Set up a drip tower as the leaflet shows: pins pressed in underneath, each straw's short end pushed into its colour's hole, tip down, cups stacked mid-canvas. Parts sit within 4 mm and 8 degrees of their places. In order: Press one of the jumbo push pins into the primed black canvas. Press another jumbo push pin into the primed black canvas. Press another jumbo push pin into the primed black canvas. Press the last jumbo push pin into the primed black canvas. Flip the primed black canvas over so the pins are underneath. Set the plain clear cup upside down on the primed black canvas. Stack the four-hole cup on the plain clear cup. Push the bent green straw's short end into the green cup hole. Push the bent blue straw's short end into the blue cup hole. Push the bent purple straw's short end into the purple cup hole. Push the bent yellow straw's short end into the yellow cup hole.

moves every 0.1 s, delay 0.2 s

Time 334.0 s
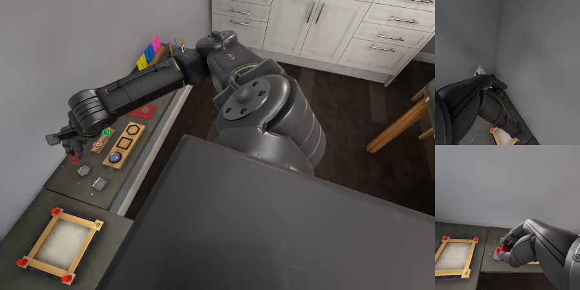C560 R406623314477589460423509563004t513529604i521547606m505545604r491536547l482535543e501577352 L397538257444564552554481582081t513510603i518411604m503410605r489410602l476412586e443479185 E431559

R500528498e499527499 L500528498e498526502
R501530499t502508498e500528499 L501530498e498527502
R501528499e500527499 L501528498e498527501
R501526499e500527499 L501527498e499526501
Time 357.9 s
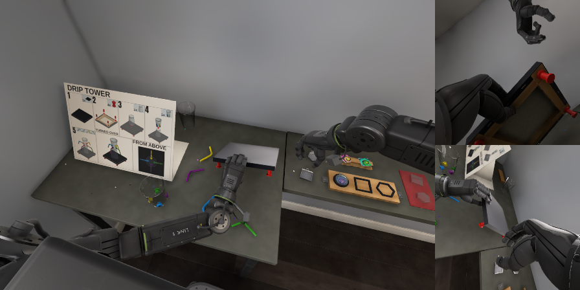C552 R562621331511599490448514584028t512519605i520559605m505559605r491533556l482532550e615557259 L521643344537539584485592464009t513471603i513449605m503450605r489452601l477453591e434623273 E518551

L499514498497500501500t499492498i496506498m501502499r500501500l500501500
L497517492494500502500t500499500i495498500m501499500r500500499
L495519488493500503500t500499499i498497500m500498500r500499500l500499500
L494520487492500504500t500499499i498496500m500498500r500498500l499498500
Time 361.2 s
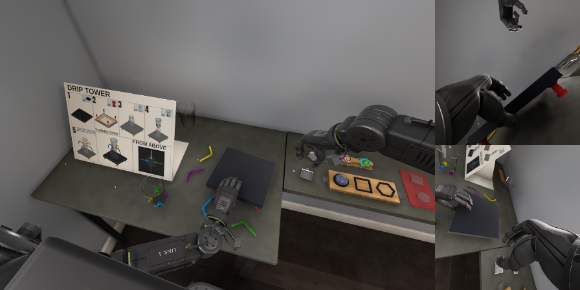C552 R562621331511599490448514584028t512519605i520559605m505559605r491533556l482532550e615557259 L514662329530566569474575439039t512486605i518435605m503434605r489434602l477433592e427624262 E518551

Rt500481501i500522499m500514500r500500506l501500503 Lt501500500
Rt500464495i499538492m499532496r498515532l500503521
Rt500458487i498542485m499539491r495551540l496528537
Rt500467483m498533488r497575523l492562524
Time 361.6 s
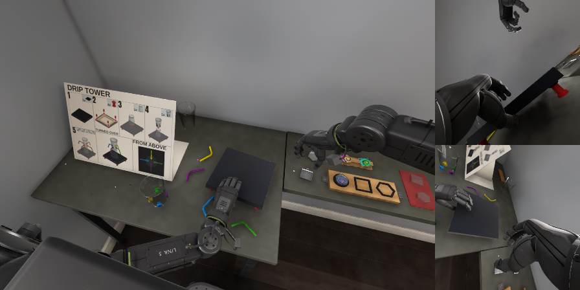C552 R562621331511599490448514584049t512509606i520573605m505567606r491533560l482532552e615557259 L514662329530566569474575439040t513487604i518435605m503434605r489434602l477433592e428624262 E518551

Rt500483488i498515491m499519491l492569498
Rt501493494i499505496m499512493r503528493l496544486
Rt501498498m500506496r502511494l500515488
Rl500505494 Lt499500500
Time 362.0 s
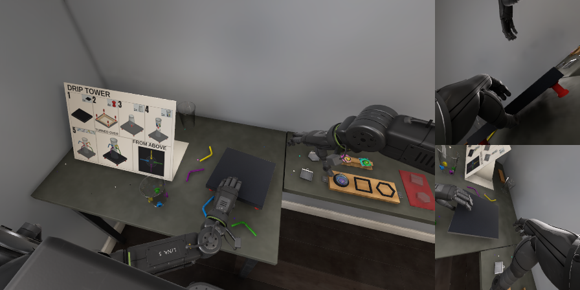C552 R562621331511599490448514584081t512470590i518609591m504606594r488604592l474596579e615557259 L514662329530566569474575439040t513487604i518435605m503434605r489434602l477433592e428624262 E518551

Rr500504497 L500490499
L500479499
L499478499
L499486499
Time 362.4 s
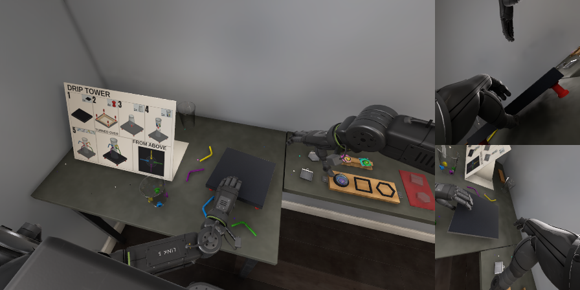C552 R562621331511599490448514584081t513469589i518610590m504610591r490611588l474605570e615557259 L514660329530566569474575439041t512487605i518435605m503434605r489434602l477433592e427624262 E518551

hold
Lt500499500
hold
hold
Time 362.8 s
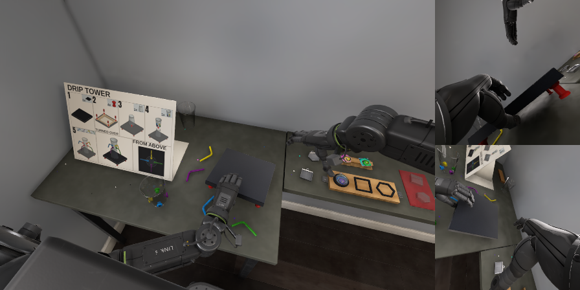C552 R562621331511599490448514584081t513469589i518610590m504610591r490611588l474605570e615557259 L514656329530566569474575439041t512487605i518435605m503434605r489434602l477433592e426624261 E518551

Lt500503500i500495500m500498500
Lt499516500i500481497m500488499r500494500l500498499
Lt500531495i500470494m500473496r500482498l499488497
Lt499535488i500464487m500466491r500466491l498477491
Lt500527486i500473487m500470489r500466488l497470483
Li500485490r500476490l498475482
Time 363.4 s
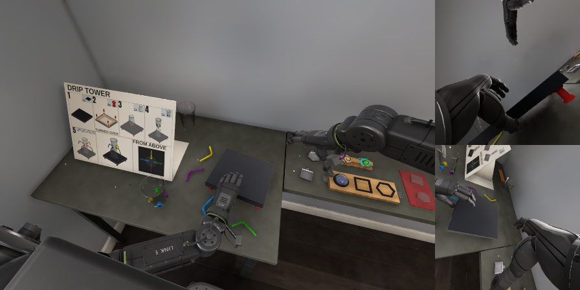C552 R562621331511599490448514584081t513469589i518610590m504610591r490611588l474605570e615557259 L514656329530566569474575439071t512503605i518417603m503422604r489427602l477429591e426624261 E518551

Lt501507493m500490493r500487492l499485487
Lm500495496l500493493
L499499499t501501498r500497497
R492500490 L494492490
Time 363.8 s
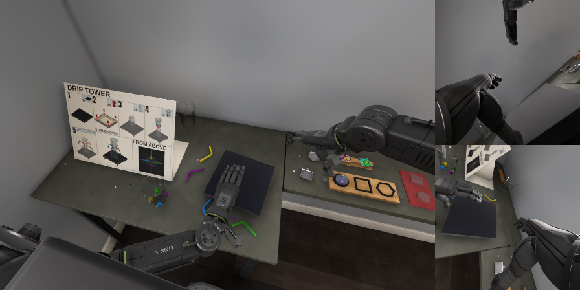C552 R562621331511599490448514584081t513469589i518610590m504610591r490611588l474605570e615557259 L514656329530566569474575439081t512530591i518390590m503392593r489392590l474397573e426624261 E518551

R483501479 L488482479
R475501468 L482473468
R470501463e503502495 L479468463500500500500
R472501466500500501500e501501498 L481470465
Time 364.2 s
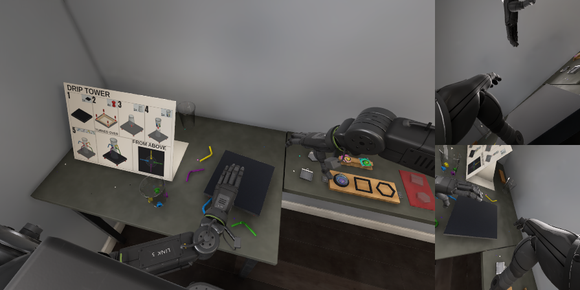C552 R559621328511599490448514584081t513469589i518610590m504610591r490611588l474605570e615557258 L513653326530566569474575439081t513531589i518390590m503389591r489389588l474395571e423623259 E518551

R477502472 L484475471
R485502482 L490485481500500500500
L495492490
hold
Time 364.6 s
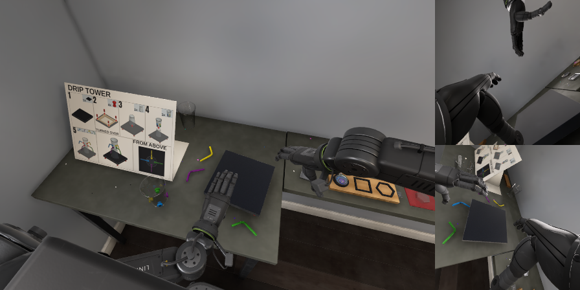C552 R550622317510599491448513584081t513469589i518610590m504610591r490611588l474605570e616558257 L506643314530567568474575439081t513531589i518390590m503389591r489389587l474395571e414619253 E518551

hold
hold
R499499499 B500502502
B498512511
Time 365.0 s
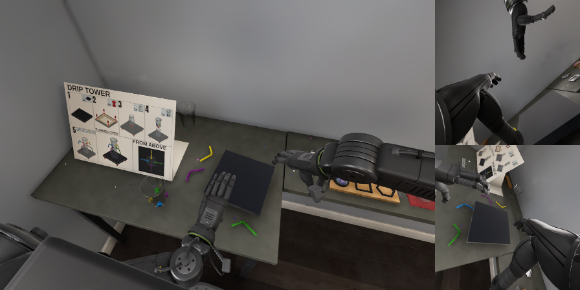C552 R548622315510599490448514584081t513469589i518610590m504610591r490611588l474605570e616558257 L505641312530567568474574439081t513531589i518390590m503389591r489389587l474395571e412618252 E518551

B496526525
B494540539
L492500501 B492550549
B490555554
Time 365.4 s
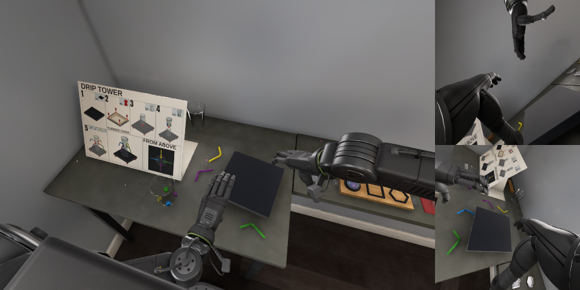C552 R547622315509599490448513584081t513469589i518610590m504610591r490611588l474605570e616558256 L503641312529567569473574439081t513531589i518390590m503389591r489389587l474395571e412618253 E518551

B490555555
B491551550
B493542541
B495529529
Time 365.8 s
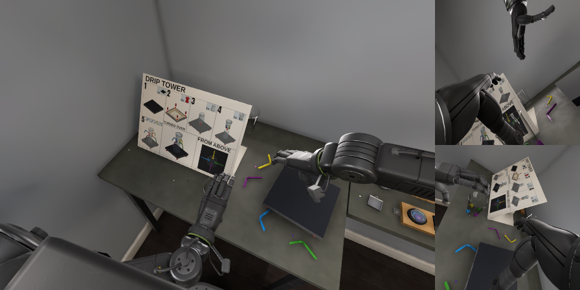C552 R549621315510599490448514584081t513469589i518610590m504610591r490611588l474605570e621558254 L505641311530567568474575439081t513531589i518390590m503389591r489389587l474395571e417618252 E518551

B498514515
B504503511
B515498522
B527498539
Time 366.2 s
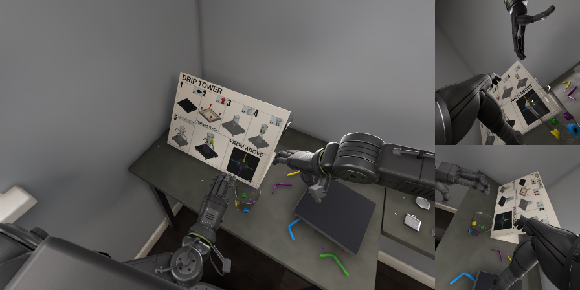C552 R550621315510599490448514584081t513469589i518610590m504610591r490611588l474605570e619558256 L506641312530567568474575439081t513531589i518390590m503389591r489389587l474395571e415618252 E518551

B536499552
B539500555
B534500549
B524500535
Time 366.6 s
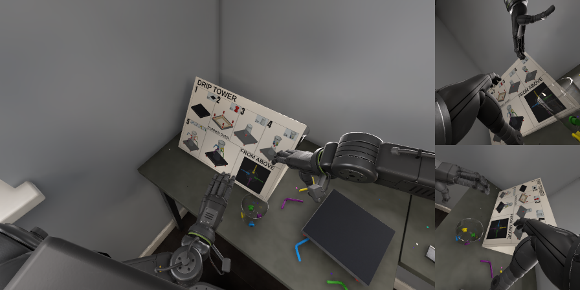C552 R548622315510599490448513584081t513469589i518610590m504610591r490611588l474605570e615558253 L505641312530567569474575439081t513531589i518390590m503389591r489389587l474395571e411618252 E518551

B511499517
hold
hold
hold
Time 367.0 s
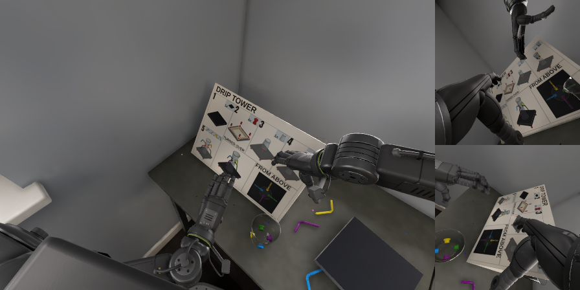C552 R548622314510599490448514584081t513469589i518610590m504610591r490611588l474605570e616558255 L505641310530567568474574439081t513531589i518390590m503389591r489389587l474395571e411618250 E518551

hold
hold
hold
hold
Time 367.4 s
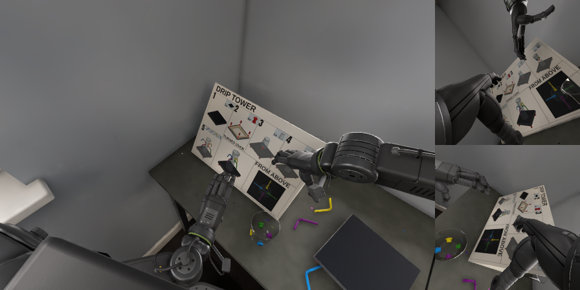C552 R548622315510599490448514584081t513469589i518610590m504610591r490611588l474605570e616558257 L505641312530567568474575439081t513531589i518390590m503389591r489389587l474395571e412618252 E518551

hold
hold
hold
E499500
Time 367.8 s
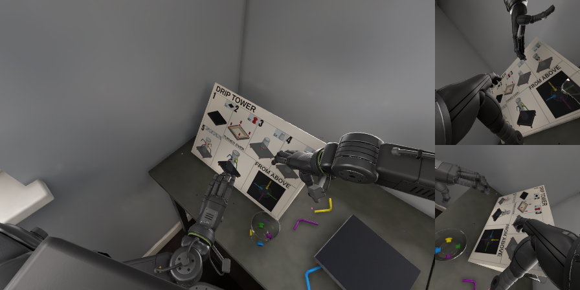C552 R548622315510599490448514584081t513469589i518610590m504610591r490611588l474605570e616558257 L505641312530567568474575439081t513531589i518390590m503389591r489389587l474395571e412618252 E518551

E486501
E460502
E426504
E394506
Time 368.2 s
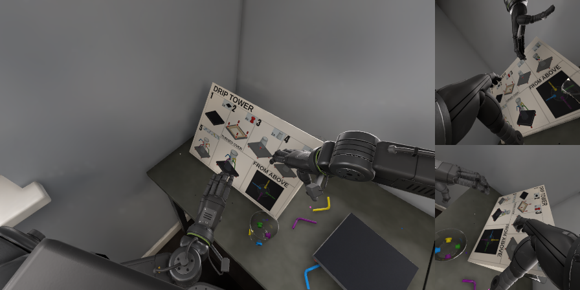C552 R546622316510599490445514583081t513469589i518610590m504610591r490611588l474605570e615558261 L503641312528567569475575438081t513531589i518390590m503389591r489389587l474395571e411618249 E516551

E371507
E361507
E364507
E381506
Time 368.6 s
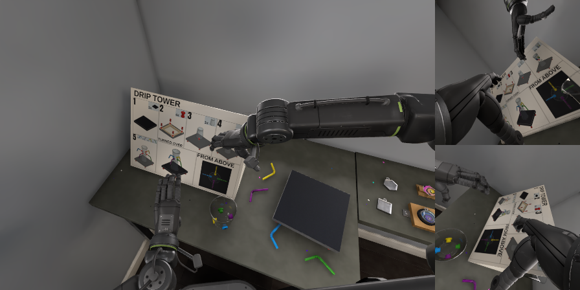C553 R503621328513599496415514551081t513469589i518610590m504610591r490611588l474605570e590557309 L466640306495567574505575434081t513531589i518390590m503389591r489389587l474395571e412618209 E490553

E409504
E445503
hold
hold
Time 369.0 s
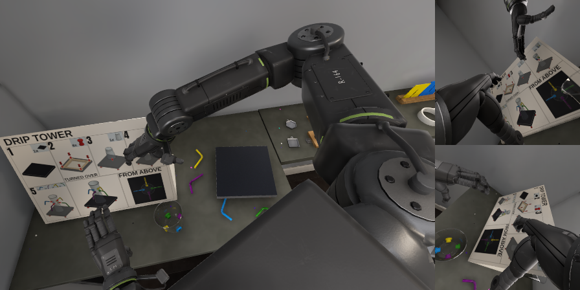C555 R456621319514599503401514504081t513469589i518610590m504610591r490611588l474605570e541557343 L434640281460567563536575444081t513531589i518390590m503389591r489389587l474395571e432617170 E462554

hold
hold
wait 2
R509487509500507506500t499502502i500497502m500497502r500497502l501498502
R517474519499515512500t499508507i500492507m500492507r500492507l502494507
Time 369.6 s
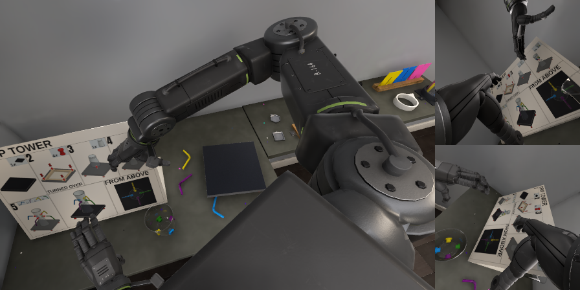C555 R451621316514599503401514498081t513469589i518610590m504610591r490611588l474605570e535557345 L431640277456567560539575446081t513531589i518390590m503389591r489389587l474395571e435617167 E459554

R525463529499522517500t500511509i500489509m500488509r500488509l502491509
R528460532499524519500t500510507i500489508m500488508r500488509l502492508
R527463534498526520500i500494504m500494504r500494504l501496503
R524469536497526520500t500504502i500495503m500496502r500496502l500497503
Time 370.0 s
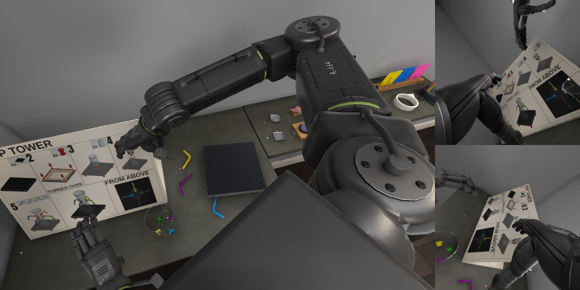C555 R455613322502600501401502513081t512475595i518603595m504603597r490604594l476600576e547556344 L431640277456567560539575446081t513531589i518390590m503389591r489389587l474395571e436617167 E459554

R519480537496527520500t500501501i500499500m499500500
R514491539495527519500t500497498i500496502m500498501l500498502
R509504539494527519500t500495497i500499501m500499501
R505515540493527519500t500502501
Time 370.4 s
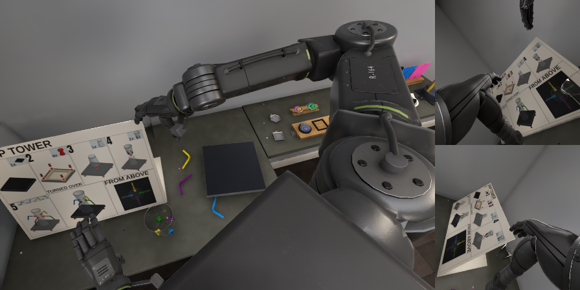C555 R462602335478598501412480544081t513482600i517596600m503596601r490596598l476595581e566556339 L431640277456567560539575446081t513531589i518390590m503389591r489389587l474395571e435617167 E459554

R501525541491527518500t500503502
R497534541490526518500t500509504i500497501m500498501
R493540542489526518500t500502501i500500499m500501500e485525503
R491545542489526518500m500501500e479529504
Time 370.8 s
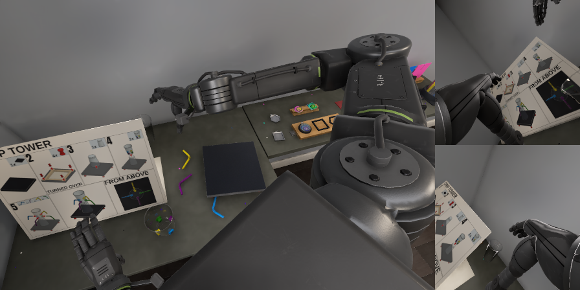C555 R464606350457590503438468572081t513481599i517595601m503595602r490596598l476594582e572560336 L431640277456567560539575446081t513531589i518390590m503389591r489389587l474395571e435617167 E459554

R489546541487525518500t500498499i500502499
R486547540485523518500
R482545538482520519500
R478543535480516520500
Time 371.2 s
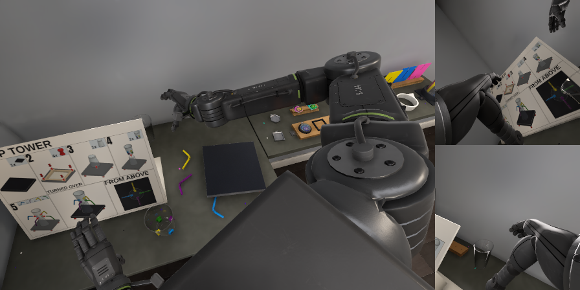C555 R461620365440580507471470591081t513484600i517595601m503596602r490596598l476594582e565569336 L431640277456567560539575446081t513531589i518390590m503389591r489389587l474395571e435617167 E459554

R471539528480511519500
R467536521482506516500
R465530511487503510500
R468524504
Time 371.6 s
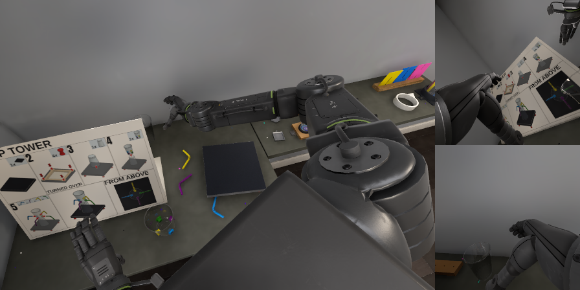C555 R453635378424565503495489599081t513483600i517595601m503596602r490596598l476594582e555582335 L431640277456567560539574446081t513531589i518390590m503389591r489389587l474395571e435617167 E459554

R478515500498501502500
hold
hold
hold
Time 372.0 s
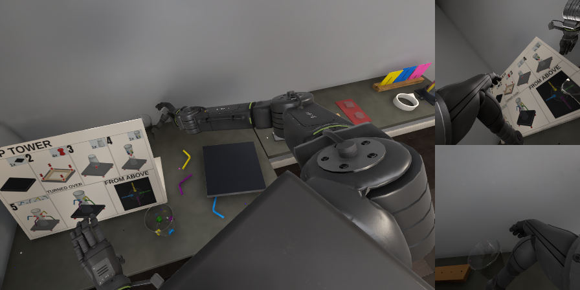C555 R442644381418558498498500600081t513483600i517595601m503596602r490596598l476594582e543591333 L431640277456567560539574446081t513531589i518390590m503389591r489389587l474395571e436617166 E459554

hold
R491505498e490509495
R482510498e480515491
R478513497e474516489
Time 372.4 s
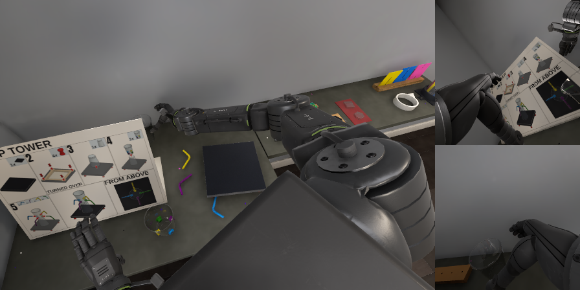C555 R441645381418557498498500600081t513483600i517595601m503596602r490596598l476594582e541591333 L431640277456567560539575446081t513531589i518390590m503389591r489389587l474395571e435617167 E459554

R479512498e475512491
R482511498e477509492
R485510498e479508493
R486509498
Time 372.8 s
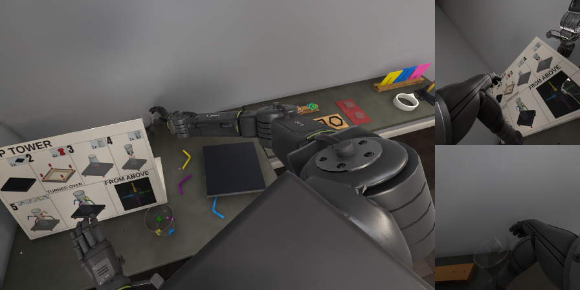C555 R435649381418557498498500600081t513483600i517595601m503596602r490596598l476594582e534596330 L431640277456567560539575446081t513531589i518390590m503389591r489389587l474395571e436617167 E459554

R487509498
R491506499
hold
hold
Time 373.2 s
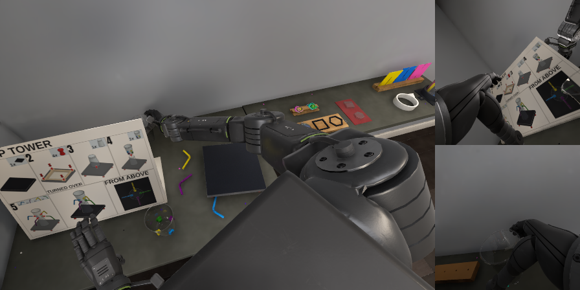C555 R429653381418557498498500600081t513483600i517595601m503596602r490596598l476594582e527599327 L431640277456567560539575446081t513531589i518390590m503389591r489389587l474395571e435617167 E459554

Rt500503502i500498502m500496502r500499501l500494504
Rt500505503i500496503m500494503r500496503l500492505
Rt500506503i500494503m500494502
Rt500507502i500492503m500494501r500495503l500498502
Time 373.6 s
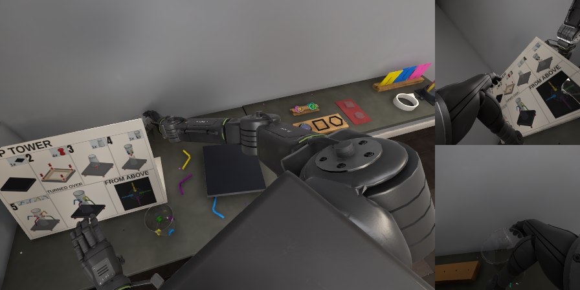C555 R428654381418557498498500600081t512484600i517595601m503595603r490596599l476592583e525599327 L431640277456567560539575446081t513531589i518390590m503389591r489389587l474395571e435617167 E459554

Rt500506502i500494502m500495500r500494501
Rm500495500r500494501
Rt500501500i500496500m500494500r500495500l500496502
Rt500501500i500494500m500494500r500495500l500496502
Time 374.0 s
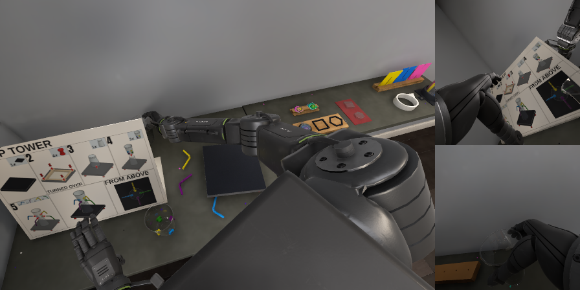C555 R428654381418557498498500600081t513491604i517587605m503587605r490590602l476586587e525599327 L431640277456567560539575446081t513531589i518390590m503389591r489389587l474395571e436617167 E459554

Rt500497499i501500500m500494500r500495500l500495502
Rt500496499i500502500m500494500r500495500l500495502
Rm500494500r500495500l500495502
Rm500495500r500495500l500495501
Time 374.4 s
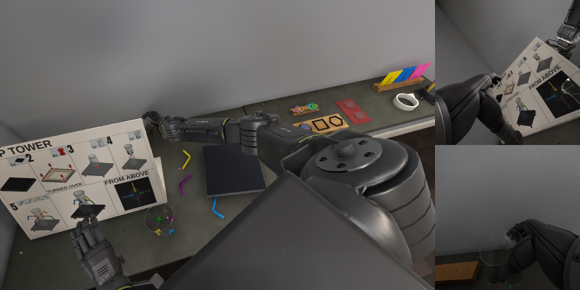C555 R428654381418557498498500600076t512492604i517582605m503580605r490583602l477580590e525599327 L431640277456567560539575446081t513531589i518390590m503389591r489389587l474395571e435617167 E459554

Rt500505501m500503500r500498500l500503499
Rt500511503i500498501m500503500l500505498
Rt500511503m500502500
Rt500510502i500495501m500496500r500497500l500499500
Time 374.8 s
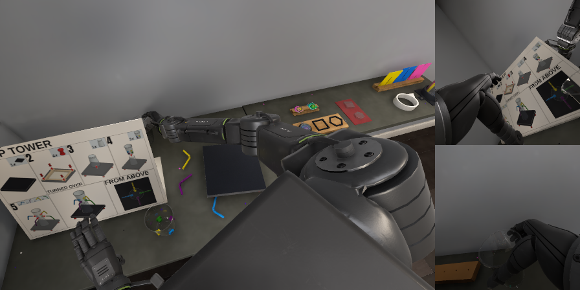C555 R428654381418557498498500600079t513489603i517585605m503577605r490577602l477574592e525599327 L431640277456567560539575446081t513531589i518390590m503389591r489389587l474395571e435617167 E459554

Rt500507501i500494501m500495500
hold
Rm500495500
hold
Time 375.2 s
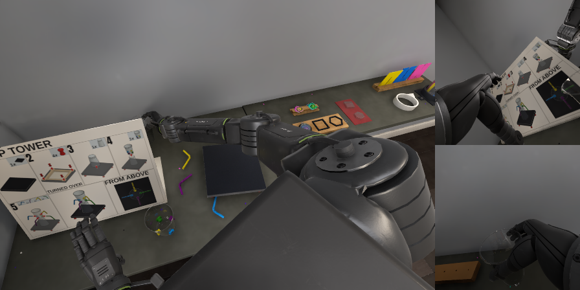C555 R428654381418557498498500600071t513497605i517582606m503579605r490576602l478574592e525599327 L431640277456567560539575446081t513531589i518390590m503389591r489389587l474395571e435617167 E459554

R500498499
R500494499
R499489499
R499485499
R500482499
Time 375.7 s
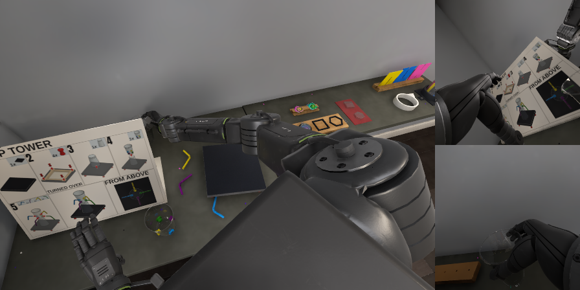C555 R428653381418557498498500600069t513498605i517581606m503577605r490575602l478574592e526599327 L431640277456567560539575446081t513531589i518390590m503389591r489389587l474395571e436617167 E459554

R501479499
R503477499500499500500
R515475498502495499500
R529475495504491497500
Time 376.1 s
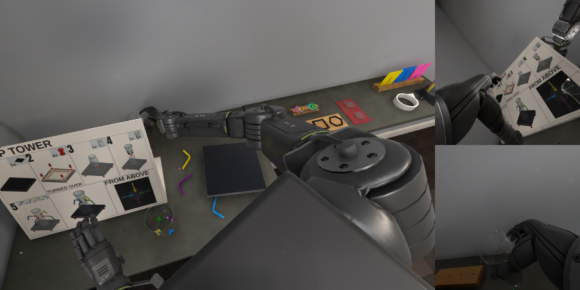C555 R428647380418557498498500600069t513498605i517581606m503577605r490575602l478574592e528596330 L431640277456567560539575446081t513531589i518390590m503389591r489389587l474395571e436617167 E459554

R543472493505487496500
R551469491506485495500e556461516
R555468491506483495500e557456512
R555468491506483495500e554453507
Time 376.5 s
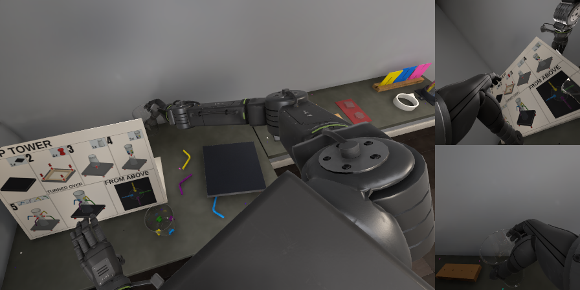C555 R438637379421560493487495599069t513498605i517581606m503577605r490575602l477575592e540589334 L431640277456567560539575446081t513531589i518390590m503389591r489389587l474395571e436617166 E459554

R554468491506483495500
R551469491506484495500
R545473491505486496500
R536478493504489497500
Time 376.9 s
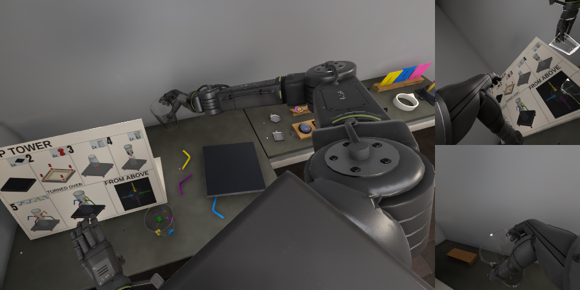C555 R457627376427566483468489594069t513498605i517581606m503577605r490575602l477575592e559574338 L431640277456567560539575446081t513531589i518390590m503389591r489389587l474395571e435617167 E459554

R522486495502493498500
hold
hold
R500500499500499500500
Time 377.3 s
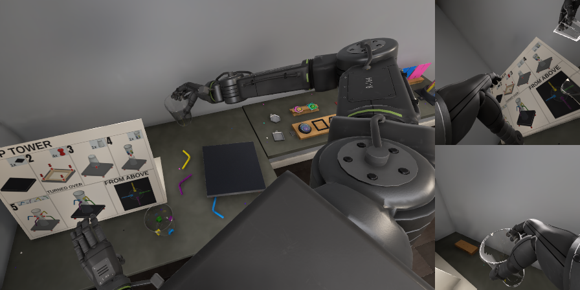C555 R469620374432570477457486589069t513498605i517581606m503577605r490575602l477575592e570562336 L431640277456567560539575446081t513531589i518390590m503389591r489389587l474395571e435617167 E459554

hold
hold
Rt499504501i500498500 B499500499
B492498489
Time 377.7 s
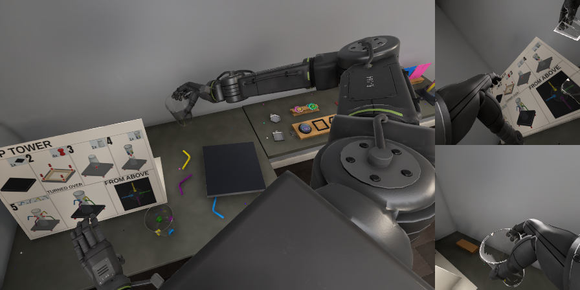C555 R469620374432570477456487589069t513498605i517581606m503577605r490575602l477575592e570561336 L431640277456567560539575446081t513531589i518390590m503389591r489389587l474395571e435617167 E459554

B479495472
B468493456
B463493450
B467494456
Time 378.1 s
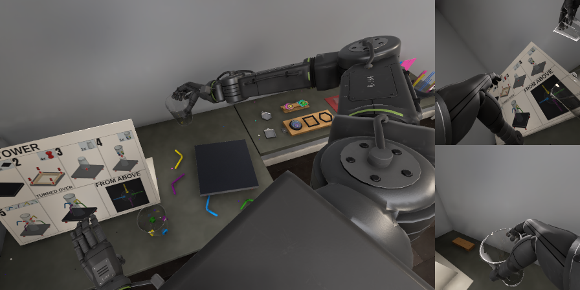C555 R470620373433570476455487589070t512497605i517580606m503578605r490575602l477575592e570560336 L432640276457567560539574446081t513531589i518390590m503389591r489389587l474395571e437617165 E459554

B478495471
B492498487
B500499486
B501497471
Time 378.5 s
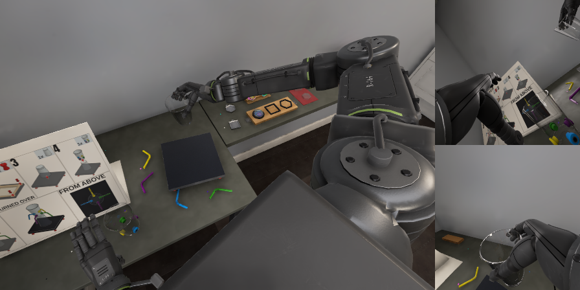C555 R468619374432569477456486588070t512497605i517580606m503578605r490575602l477575592e566561338 L430639278456566561539575446081t513531589i518390590m503389591r489389587l474395571e432617168 E459554

B498494453
B496492441
B495492436
B496492439
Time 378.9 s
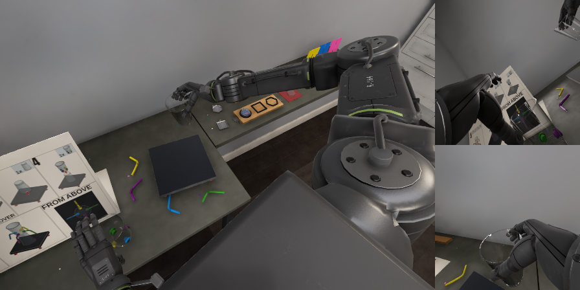C555 R470620373433570476455487589070t512497605i517580606m503578605r490575602l477575592e569561337 L432640277457567560539574446081t513531589i518390590m503389591r489389587l474395571e438617164 E459554

B496493447
B497495459
B499498476
hold
